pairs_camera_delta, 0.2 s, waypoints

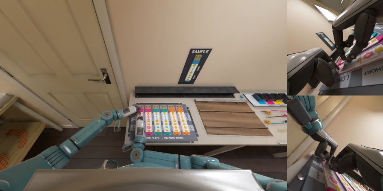R -26 162 643, 0 -18 98, 12 -98 -18, 0, tips 16 39 124, 17 53 126, 7 44 66. L -34 128 692, 52 29 80, -70 69 20, 0, tips 21 -44 80, 17 -50 125, 6 -43 75. Base. Head 0 50. Camera 629, 0 -64 -77

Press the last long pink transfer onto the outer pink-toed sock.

R: position x=+0 y=-1 z=-2 rotation rx=-0.1 ry=+0.0 rz=+0.0 thumb thumb_x=+0 thumb_y=-3 thumb_z=+0 index index_x=+0 index_y=+3 index_z=+0 middle middle_x=+0 middle_y=+0 middle_z=+0 | L: position x=-1 y=+6 z=+6 rotation rx=-0.4 ry=-0.6 rz=+0.3 thumb thumb_x=+0 thumb_y=+0 thumb_z=+0 index index_x=+0 index_y=+3 index_z=-1 middle middle_x=+0 middle_y=+0 middle_z=+0 | base forward=+0 left=+0 turn_left=+0.0 | head pan=-0.1 tilt=-0.1
